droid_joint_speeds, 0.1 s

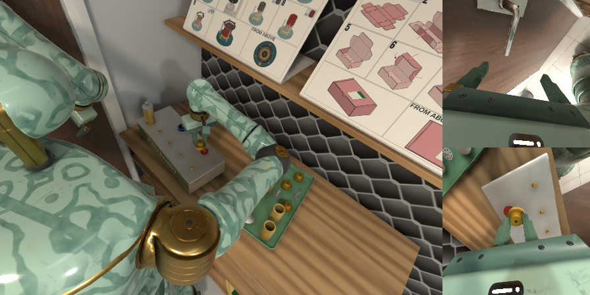R joints 84 26 -72 100 126 -131 -110, 480 -102 152, -2 -1 -100, -74 67 1, 26. L joints 159 20 -131 138 155 -108 103, 310 251 283, 2 67 -74, -25 -71 -65, 110. Torso joints 292. Base. Camera -32 -308 772, 63 15 -76, 32 -94 8

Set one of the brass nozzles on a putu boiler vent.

[0.05, -0.78, 0.15, -0.74, 0.00, -0.30, -1.09, 1.00, 0.00, 0.00, 0.00, 0.00, 0.00, 0.00, 0.00, 0.00, 0.000, 0.000, 0.000, 0.00]
